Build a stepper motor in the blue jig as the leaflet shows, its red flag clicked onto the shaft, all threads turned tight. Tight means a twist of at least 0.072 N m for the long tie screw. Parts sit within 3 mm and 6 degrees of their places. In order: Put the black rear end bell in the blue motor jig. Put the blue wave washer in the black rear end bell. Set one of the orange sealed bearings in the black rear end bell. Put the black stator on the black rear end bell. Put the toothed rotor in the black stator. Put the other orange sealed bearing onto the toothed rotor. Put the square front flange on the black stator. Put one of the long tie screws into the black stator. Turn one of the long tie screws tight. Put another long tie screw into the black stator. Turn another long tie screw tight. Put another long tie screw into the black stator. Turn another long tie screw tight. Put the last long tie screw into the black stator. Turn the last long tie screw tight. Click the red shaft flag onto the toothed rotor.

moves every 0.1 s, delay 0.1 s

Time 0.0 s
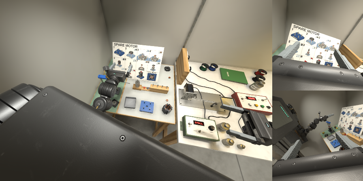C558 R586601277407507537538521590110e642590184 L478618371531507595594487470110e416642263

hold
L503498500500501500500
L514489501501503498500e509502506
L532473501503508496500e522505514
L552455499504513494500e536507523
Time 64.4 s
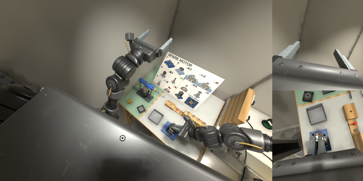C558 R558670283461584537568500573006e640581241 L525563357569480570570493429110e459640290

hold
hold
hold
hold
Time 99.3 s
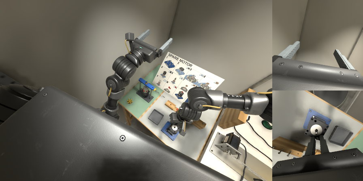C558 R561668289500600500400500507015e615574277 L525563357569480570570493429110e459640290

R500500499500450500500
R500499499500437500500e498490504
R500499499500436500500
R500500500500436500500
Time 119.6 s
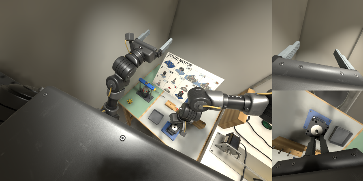C558 R561668288500600501400500506014e615575277 L525563357569480570570493429110e459640290

R500501501500454500500e497493504
R500501500500441500500
R500500500500440500500
R499500499500440500500e497490505
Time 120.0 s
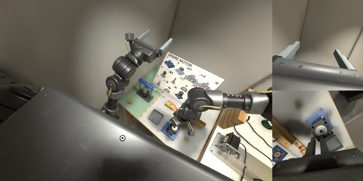C558 R561668288500600501420500440014e614573278 L525563357569480570570493429110e459640290

R500500500500440500500
R500500500500440499500
R500500500500440499500
R500500500500439500500
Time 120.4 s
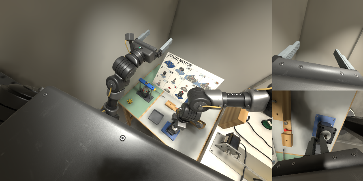C558 R560669288500600500480500402014e613570279 L525563357569480570570493429110e459640290

R500500500500440500500e497489505
R500500500500439500500
R500500500500439500500
R500500500500440500500
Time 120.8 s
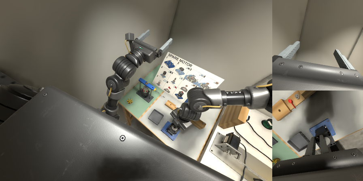C558 R560668288500600500568500426014e611565282 L525563357569480570570493429110e459640290

R501500500500441500500e495490505
R500500500501440500500
R500500500501440500500e498495502
R500499500500440500500e501501499
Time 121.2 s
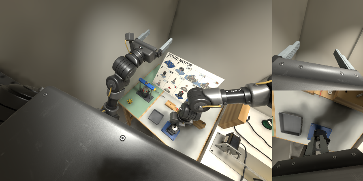C558 R560668288500600501599500489014e610562283 L525563357569480570570493429110e459640290

R500499500500440499500
R500500500500439499500
R500500500500439500500e502503498
R500500500500440500500
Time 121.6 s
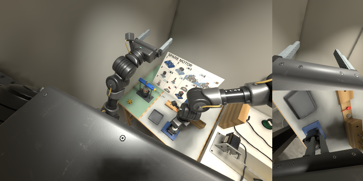C558 R560668288500600501567499574014e609562284 L525563357569479570570493429110e459640290

R501500500500444500500
R500500500500463500500
R500500500500484500486
hold
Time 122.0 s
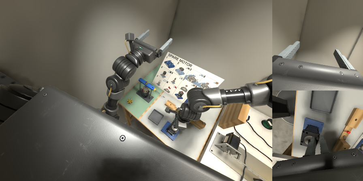C558 R560668288500600500520500598014e609562284 L525563357569480570570493429110e459640290

hold
hold
hold
hold
hold
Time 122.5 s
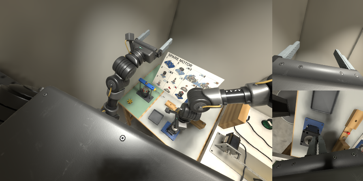C558 R561668288500600501520499598007e609562284 L525563357569480570570493429110e459640290

hold
R500500500500521500500
R500500500500543500500
R500500500500555500500
R500500500500556500500e504508496
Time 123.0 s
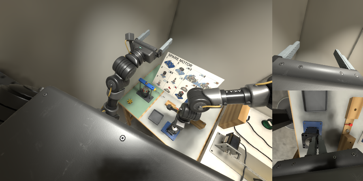C558 R561668288500600500562500578007e611564282 L525563357569480570570493429110e459640289

R500500500500556500500
R500500500500556501500
R500500499500557501500e503506496
R500500499500557500500
